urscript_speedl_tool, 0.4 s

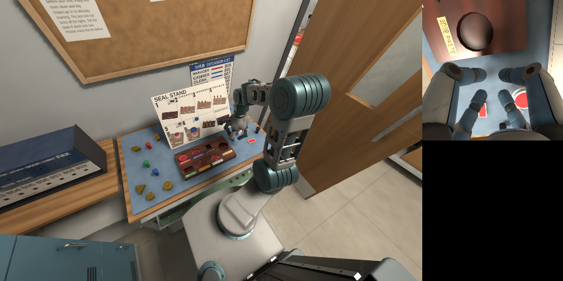R 135 618 514, 0 100 -1, 46 1 89, 34, tips 0 -26 157, 26 0 157, 0 26 158, -26 0 158. Base. Head -26 52. Camera 694, 0 79 61, 100 0 0

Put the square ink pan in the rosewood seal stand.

speedl(in_tool([-0.061, 0.212, 0.002, 0.00, 0.01, 0.20]), a=5)
rq_move(201)
set_thumb([0.000, 0.000, 0.000])
set_index([0.000, 0.000, 0.000])
set_middle([0.000, 0.000, 0.000])
set_ring([0.000, 0.000, 0.000])
set_base([0.000, 0.000, 0.000])
set_head([0.00, 0.00])
